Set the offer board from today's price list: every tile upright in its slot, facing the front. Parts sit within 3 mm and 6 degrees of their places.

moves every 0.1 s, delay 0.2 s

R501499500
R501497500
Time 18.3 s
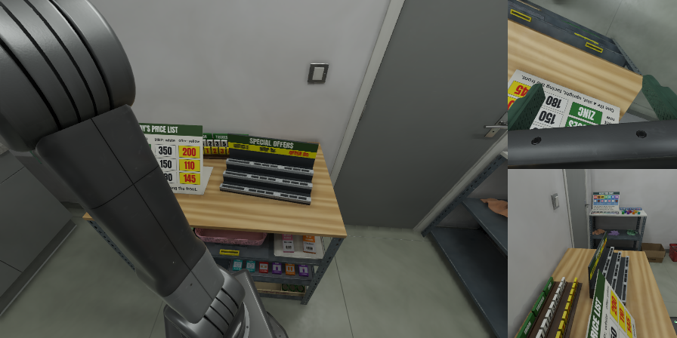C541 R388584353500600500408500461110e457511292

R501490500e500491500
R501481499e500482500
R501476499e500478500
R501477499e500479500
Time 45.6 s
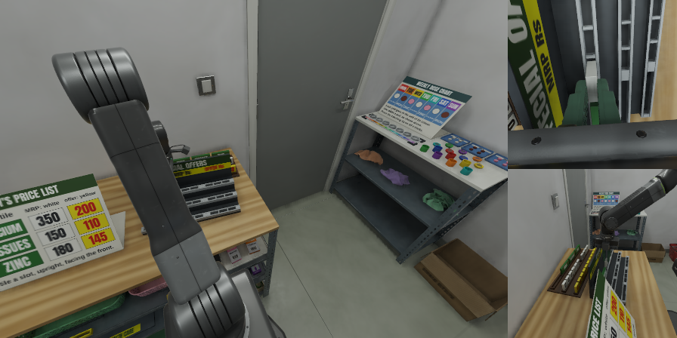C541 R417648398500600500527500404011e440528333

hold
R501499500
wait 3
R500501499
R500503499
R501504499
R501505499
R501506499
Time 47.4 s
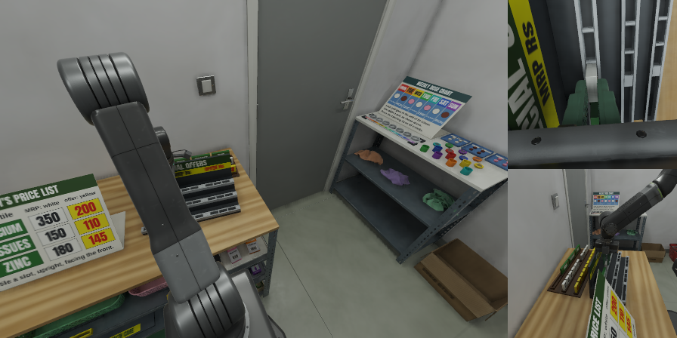C541 R417654398500600500527500404011e439530335

hold
hold
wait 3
R500495500
R500486500
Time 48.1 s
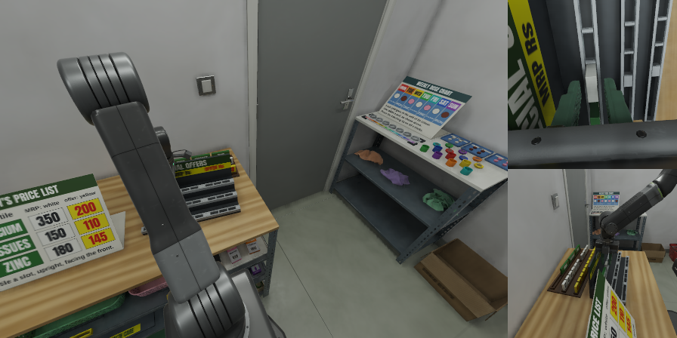C541 R417654398500600500527500404026e439530335

R502472501
R504456503
R507447511
R512446521
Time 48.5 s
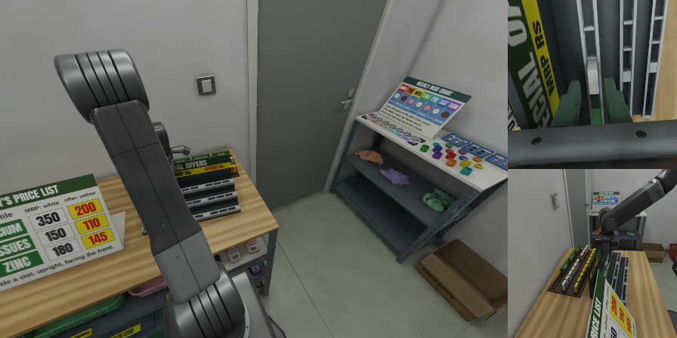C541 R417645398500600500527500404026e443526330

R518458533
R524477545
R528495553
R530504556
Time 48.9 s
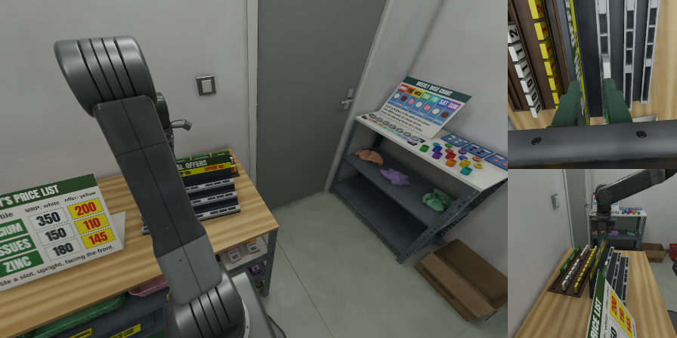C541 R422626408500600500527500404026e447524330

R530512555
R529520552
R527530549
R524539544501499500500
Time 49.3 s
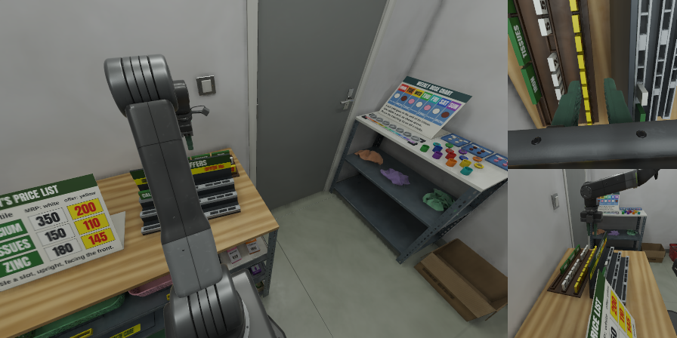C541 R436628434500600499527499404026e450538351

R520546537
R516551530
R511551521
R506545511
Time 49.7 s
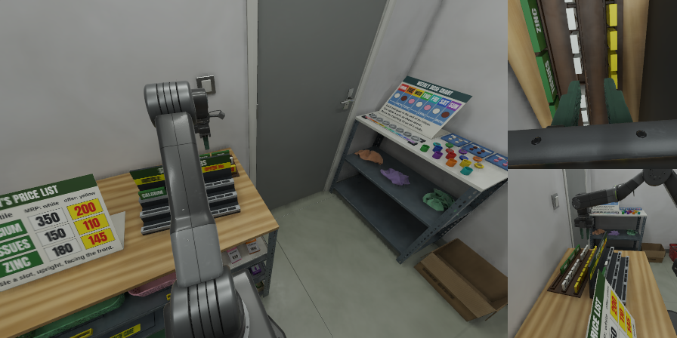C541 R446643451500600499528499404026e452552364

R502534504
R500522501
R500512499
hold
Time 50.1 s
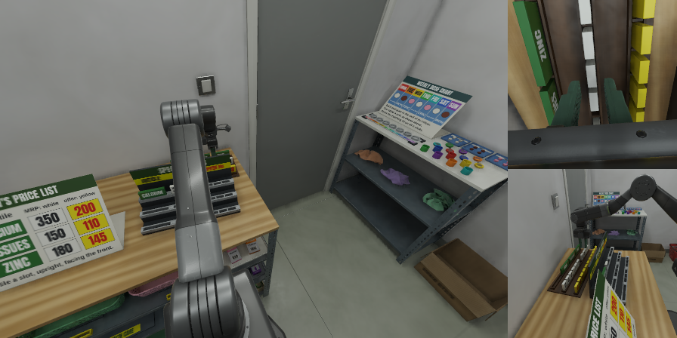C541 R449663457500600499528500404026e453565373

hold
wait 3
R499499499
hold
hold
